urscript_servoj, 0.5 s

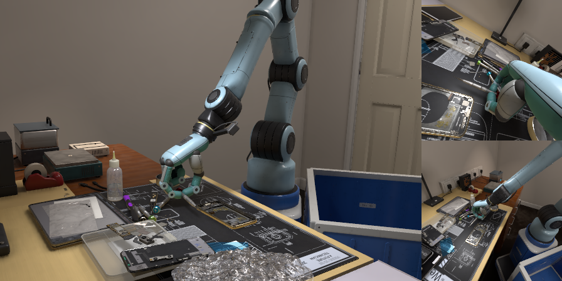R joints -70 -26 43 120 108 -16 -79, 443 426 16, -3 11 -99, 79 61 4, 0, tips 21 45 127, 23 64 129, 8 53 75, -12 51 67, -26 49 61. Camera 180 1314 361, 21 -96 -21, -98 -21 2
servoj([-1.2210, -0.4484, 0.7546, 2.0946, 1.8846, -0.2877, -1.3863])
rq_move(255)
set_thumb([0.021, 0.045, 0.127])
set_index([0.023, 0.064, 0.129])
set_middle([0.008, 0.053, 0.075])
set_ring([-0.012, 0.051, 0.067])
set_little([-0.026, 0.049, 0.061])

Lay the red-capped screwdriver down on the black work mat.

servoj([-1.2345, -0.4875, 0.8612, 2.0394, 1.8505, -0.2855, -1.3336])
set_thumb([0.024, 0.059, 0.120])
set_index([0.025, 0.049, 0.120])
set_ring([-0.012, 0.052, 0.066])
set_little([-0.025, 0.049, 0.061])
